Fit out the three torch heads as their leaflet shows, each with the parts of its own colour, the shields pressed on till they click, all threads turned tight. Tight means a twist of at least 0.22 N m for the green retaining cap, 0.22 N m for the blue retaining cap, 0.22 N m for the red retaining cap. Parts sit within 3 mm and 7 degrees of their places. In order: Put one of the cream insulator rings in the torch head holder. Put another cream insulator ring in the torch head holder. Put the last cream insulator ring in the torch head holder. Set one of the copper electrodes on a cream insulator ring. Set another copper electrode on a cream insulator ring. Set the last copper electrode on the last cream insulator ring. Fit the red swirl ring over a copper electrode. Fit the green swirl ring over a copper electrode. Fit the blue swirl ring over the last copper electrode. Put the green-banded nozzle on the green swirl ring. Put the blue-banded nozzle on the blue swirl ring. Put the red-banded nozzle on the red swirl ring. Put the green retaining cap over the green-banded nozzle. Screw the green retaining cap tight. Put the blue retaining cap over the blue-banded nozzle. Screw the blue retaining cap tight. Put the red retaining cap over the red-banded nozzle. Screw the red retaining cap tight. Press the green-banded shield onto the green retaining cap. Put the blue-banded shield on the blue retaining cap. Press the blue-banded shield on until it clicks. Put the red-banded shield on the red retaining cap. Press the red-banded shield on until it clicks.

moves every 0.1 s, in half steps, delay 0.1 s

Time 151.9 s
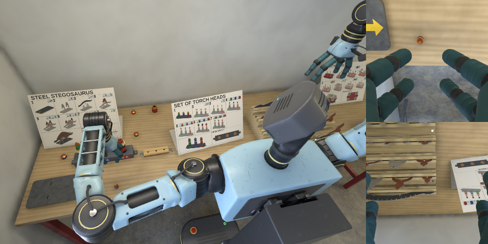C548 R642596409499600500402499480112t519434631i519566631m481566631r481434631e670579349 L432674358499600500598501520031t519523631i519476632m481477631r481523631e452626285

hold
hold
hold
hold
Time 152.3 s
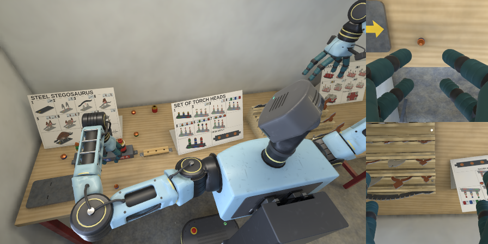C548 R640596410500600500402500480112t519434631i519566631m481566631r481434631e670579349 L430676359500600500598500520031t519523631i519476632m481477631r481523631e452626285

hold
hold
hold
hold
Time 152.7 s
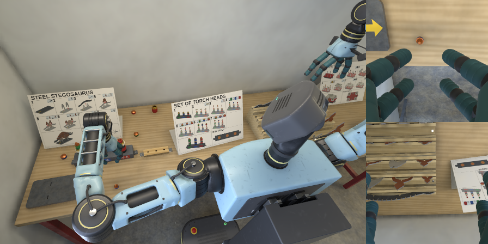C548 R641596409500600500402500480112t519434631i519566631m481566631r481434631e670579349 L432675358499600500598501520031t519523631i519476632m481477631r481523631e452626285

hold
hold
L501504480t500502500i500498499m500497500r500503500
L496516462
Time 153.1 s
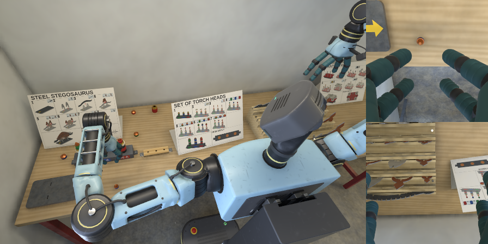C548 R641596409500600500402500480112t519434631i519566631m481566631r481434631e670579349 L431675358500600500598500520031t519523631i519476632m481477631r481523631e452626285

L493544451
L492570452i500499500
L496592462
L496602473e506502488
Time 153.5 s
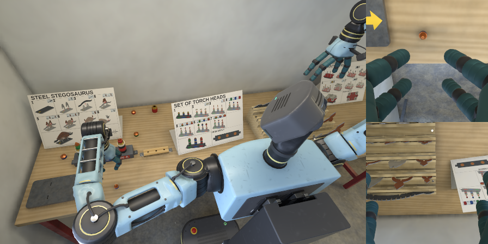C548 R641596409500600500402500480112t519434631i519566631m481566631r481434631e670579349 L430682351500600500598500520034t519525631i519475631m481474631r481525631e456624279

L499606484e497510502
L500604490500498500500
L501592494
L502572496
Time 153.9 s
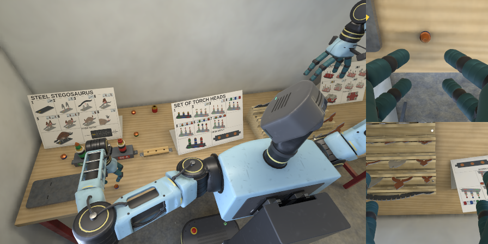C548 R641596409500600500402500480112t519434631i519566631m481566631r481434631e670579349 L429701348500600499598500521035t519525631i519474631m481474631r481526631e456625279

L501544497
hold
hold
hold
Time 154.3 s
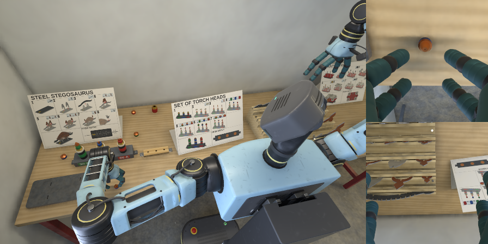C548 R641596409500600500402500480112t519434631i519566631m481566631r481434631e670579349 L429711348500600499598500521035t519525631i519474631m481474631r481526631e454626282

L503512493
L502528489
L501544484
L501552484503500501500
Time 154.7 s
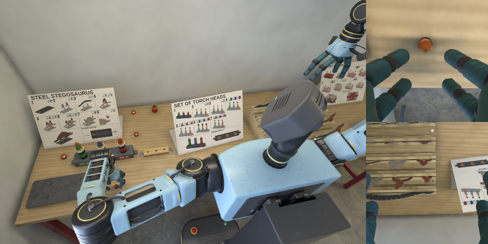C548 R641596409500600500402500480112t519434631i519566631m481566631r481434631e670579349 L429714347500600500598500521035t519525631i519474631m481474631r481526631e454626282

L502552489
L501544494
L501526497
L502512499
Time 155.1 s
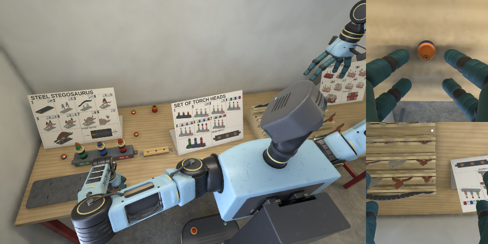C548 R641596409500600500402500480112t519434631i519566631m481566631r481434631e670579349 L429723345500600501598500521035t519525631i519474631m481474631r481526631e452626284

hold
hold
hold
Lt500488500i500512500m500511500r500488500
hold
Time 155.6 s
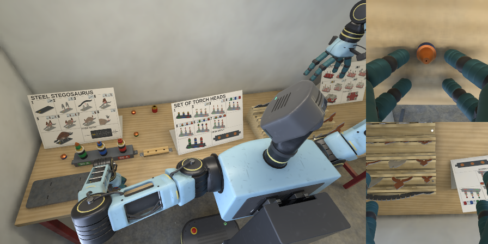C548 R641596409500600500402500480112t519434631i519566631m481566631r481434631e670579349 L429724345500600501598500521035t519525631i519474631m481474631r481526631e452627285

Lt500489500i500512500m500512500r500488500
Li500505500m500505500r500494500
Lt500500499i500499500m500504501r500496500
Lt500496498i500506498m500503499r500496498
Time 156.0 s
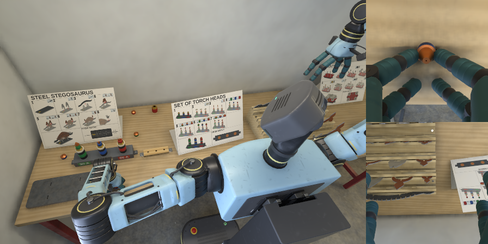C548 R641596409500600500402500480112t519434631i519566631m481566631r481434631e670579349 L429724345500600501598500521014t519514632i519484632m481486631r481513631e452627285

Lt500493497i500510496m500506497r500493496
Lt500494498r500494497
Lt500494498i500510497m500504498
Li500509497
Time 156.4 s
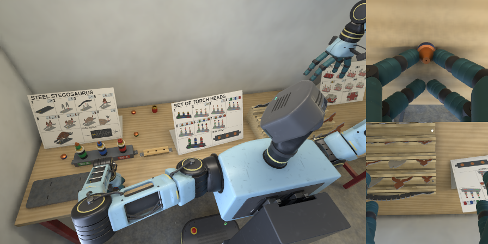C548 R641596409500600500402500480112t519434631i519566631m481566631r481434631e670579349 L429724345500600501598500521012t519513631i519485631m481492629r481507628e452627285

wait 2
L502472499
L500444500e515496473
L499412506
L495394511
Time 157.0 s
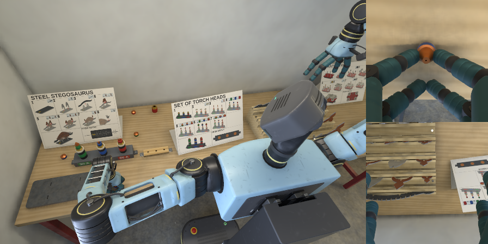C548 R641596409500600500402500480112t519434631i519566631m481566631r481434631e670579349 L429722345500600501598500521012t519513631i519485631m481492629r481506628e453626283

L489384522
L482384534
L472394551
L465404565
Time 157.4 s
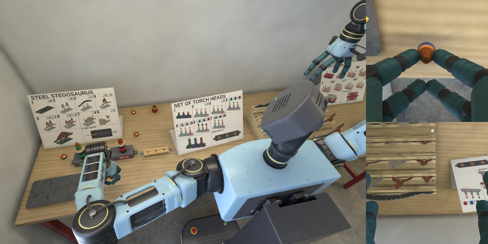C548 R641596409500600500402500480112t519434631i519566631m481566631r481434631e670579349 L428703348499600501598500521012t519513631i519485631m481492629r481506628e455625280

L456418581
L450432590
L446450598
L444464602498500501500
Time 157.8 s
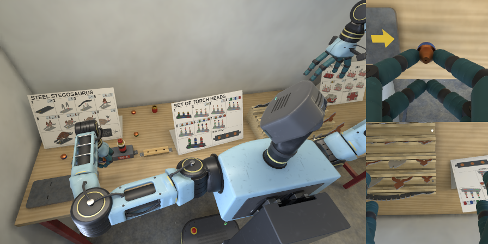C548 R641596409500600500402500480112t519434631i519566631m481566631r481434631e670579349 L419686361500600501598500521012t519513631i519485631m481492629r481506628e449627291

L442480606
L445494601
L460516576
L477532547
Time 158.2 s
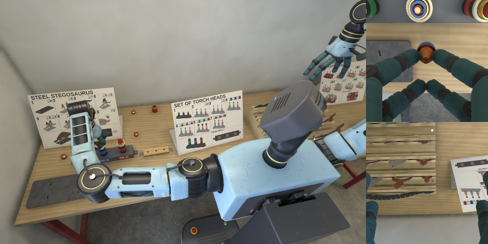C548 R641596409500600500402500480112t519434631i519566631m481566631r481434631e670579349 L409681380501600499598499521012t519513631i519485631m481492629r481506628e444634313

L492530520
hold
hold
hold
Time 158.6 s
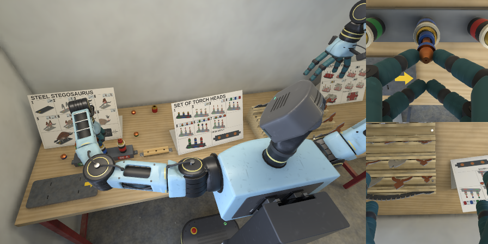C548 R641596409500600500402500480112t519434631i519566631m481566631r481434631e670579349 L405686386501600499598500521012t519513631i519485631m481492629r481506628e444636320

hold
L502500503
L502502506
L501506504
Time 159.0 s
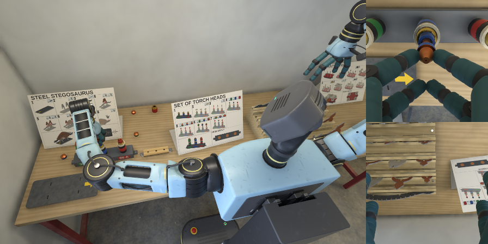C548 R641596409500600500402500480112t519434631i519566631m481566631r481434631e670579349 L405686386500600500598500521012t519513631i519485631m481492629r481506628e444636320

L501510502
L502512499
L503514498
L503512498
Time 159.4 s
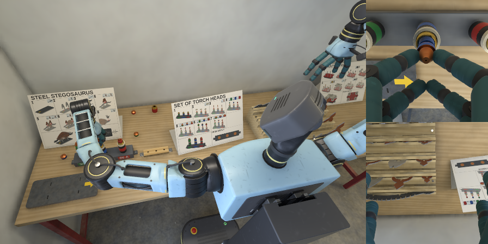C548 R641596409500600500402500480112t519434631i519566631m481566631r481434631e670579349 L405688387500600500598500521012t519513631i519485631m481492629r481506628e444637321

L502512499
L502506499
hold
hold
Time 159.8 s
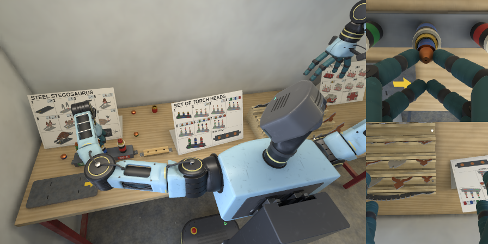C548 R641596409500600500402500480112t519434631i519566631m481566631r481434631e670579349 L405690387500600500598500521012t519513631i519485631m481492629r481506628e444637321

hold
Lt500498499i500505498
Lt500499500i500500499m500499500r500499500
Lt500502500i500498500m500498500r500502500
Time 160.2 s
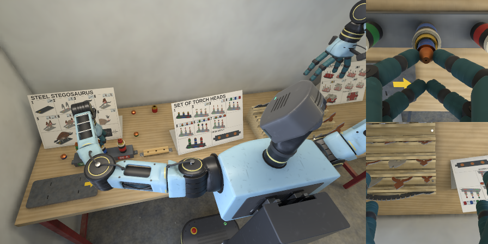C548 R641596409500600500402500480112t519434631i519566631m481566631r481434631e670579349 L405691387500600500598500521012t519513631i519485631m481492629r481506628e444637321

Lt500504500i500496500m500496500r500505500
Lt500509500i500491500m500490501r500512501
Lt500508500i500493500m500489502r500513502
Li500496500m500491502r500511502
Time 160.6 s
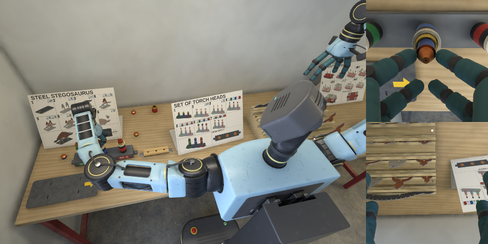C548 R641596409500600500402500480112t519434631i519566631m481566631r481434631e670579349 L405691387500600500598500521018t519516631i519482631m481489629r481509628e444637321

Lm500494501
Lr500504501
hold
Lm500498500
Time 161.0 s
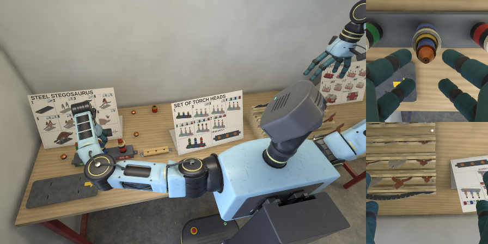C548 R641596409500600500402500480112t519434631i519566631m481566631r481434631e670579349 L405691387500600500598500521030t519523631i519476631m481478631r481522631e444637321

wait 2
L502470499t500502500i500498500m500498500r500503500
L509446499
L545440495t500502500
L586456492m500499500
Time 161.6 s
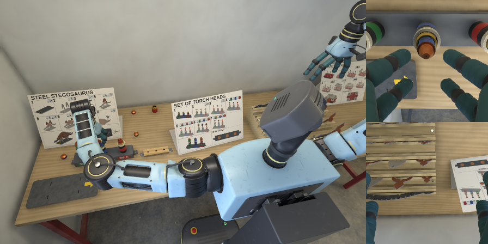C548 R641596409500600500402500480112t519434631i519566631m481566631r481434631e670579349 L405688387500600500598500521032t519524631i519476631m481476631r481524631e444636321

L617474487
L629486487
L635494488
L636498489
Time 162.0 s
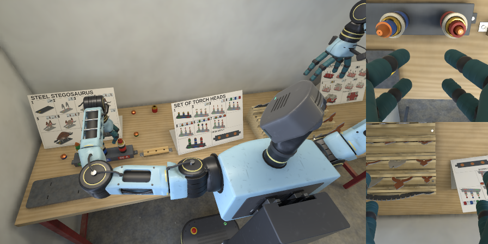C548 R641596409500600500402500480112t519434631i519566631m481566631r481434631e670579349 L420681386499600500598501521035t519525631i519475631m481475631r481525631e444634312

L636500489
L637502488
L636502486
L636502486
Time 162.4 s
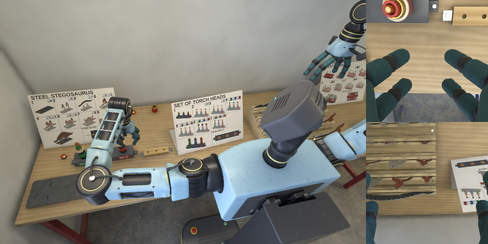C548 R641596409500600500402500480112t519434631i519566631m481566631r481434631e670579349 L443680385498600500598502521035t519525631i519475631m481475631r481525631e445632308

L636504486
L636506486
Re501500502 L635508488e498512547
L635508488e499512562
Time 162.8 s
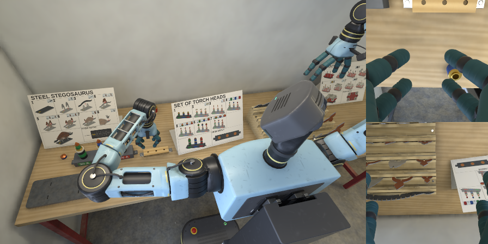C548 R641596409500600500402500480112t519434631i519566631m481566631r481434631e670579349 L470681383498600500598502521035t519525631i519475631m481475631r481525631e444633311

L636508489
L637508488
L637510488
L635512488
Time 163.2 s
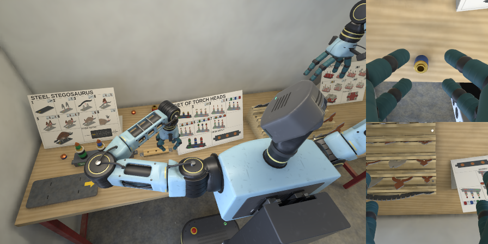C548 R641596409500600500402500480112t519434631i519566631m481566631r481434631e670579349 L494683381499600500598501521035t519525631i519475631m481475631r481525631e445636324

L635514488
L635514488e553524624
L635516488
L634518486
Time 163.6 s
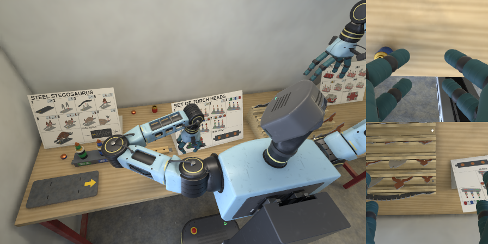C548 R641596409500600500402500480112t519434631i519566631m481566631r481434631e670579349 L515685380499600500598501521035t519525631i519475631m481475631r481525631e451641346

L635522485
L634524486
L632528487
L631532485
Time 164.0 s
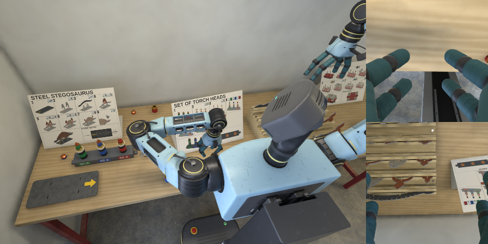C548 R641596409500600500402500480112t519434631i519566631m481566631r481434631e670579349 L541689378499600500598501521035t519525631i519475631m481475631r481525631e468646367

L629540487
L625548487
L617560487
L604572489502500496500
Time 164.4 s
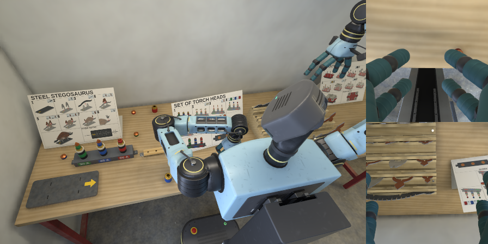C548 R641596409500600500402500480112t519434631i519566631m481566631r481434631e670579349 L564696377498600499598502521035t519525631i519475631m481475631r481525631e489650379

L575576490
L546572493
L520548494
hold
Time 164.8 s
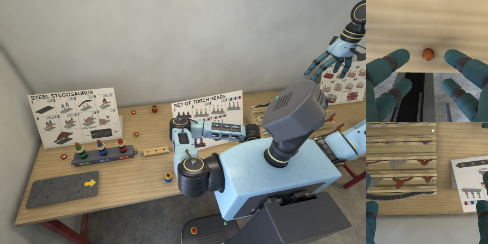C548 R642596409500600500402500480112t519434631i519566631m481566631r481434631e670579349 L579709376499600499598501521035t519525631i519475631m481475631r481525631e503656381

L501506497
hold
hold
hold
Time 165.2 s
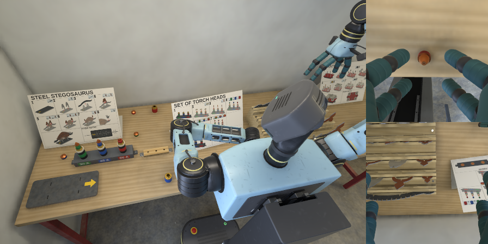C548 R641596409500600500402500480112t519434631i519566631m481566631r481434631e670579349 L580711376500600500598500521035t519525631i519475631m481475631r481525631e504657381

hold
L496500498
hold
L496500498
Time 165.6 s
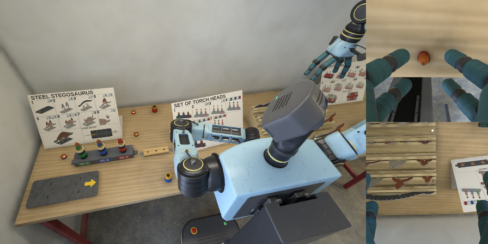C548 R641596409500600500402500480112t519434631i519566631m481566631r481434631e670579349 L580712376500600500598500521035t519525631i519475631m481475631r481525631e504657380

hold
L498500497
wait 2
L494524502
L491550504
L491568504
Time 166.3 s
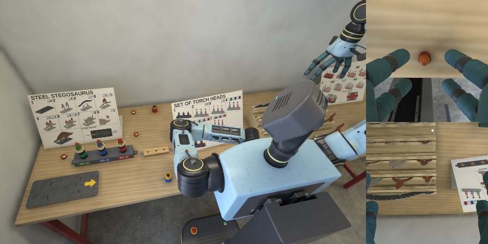C548 R641596409500600500402500480112t519434631i519566631m481566631r481434631e670579349 L580713376500600500598500521035t519525631i519475631m481475631r481525631e503657380

L494566502
L497544499
hold
L499504498
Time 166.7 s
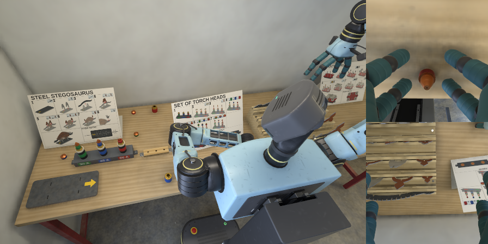C548 R641596409500600500402500480112t519434631i519566631m481566631r481434631e670579349 L579724377500600500598500521035t519525631i519475631m481475631r481525631e503661379

hold
hold
L498500497t500488500i500512500m500511500r500488500
hold
Lt500489500i500512500m500511500r500488500
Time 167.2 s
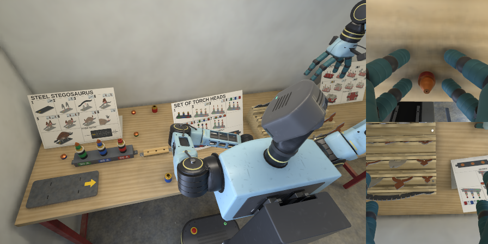C548 R641596409500600500402500480112t519434631i519566631m481566631r481434631e670579349 L579725377500600500598500521034t519525631i519475631m481475631r481525631e503662378

Lt500497499i500505499m500504499r500496499
Lt500497498i500507497m500507497r500493497
Lm500507497
Lt500496499i500506498m500509497r500491497
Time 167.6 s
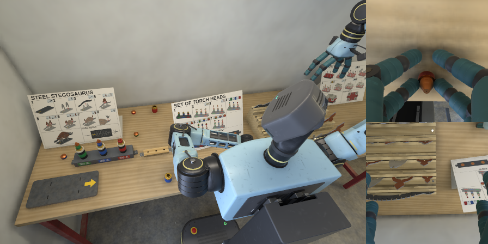C548 R641596409500600500402500480112t519434631i519566631m481566631r481434631e670579349 L579725377500600500598500521009t519513630i519488630m481484631r481515631e503662378

hold
Lm500508498
hold
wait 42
L496472498
